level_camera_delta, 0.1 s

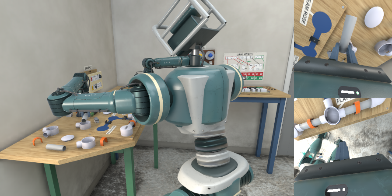R 5 280 1027, 0 100 0, 25 0 97, 0. L -358 339 924, 1 100 0, -98 1 -19, 23. Base. Camera 1277, -1 26 96, 100 4 0

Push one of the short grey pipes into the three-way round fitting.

R465533490500495500500 L539500537500461500478 B500500500
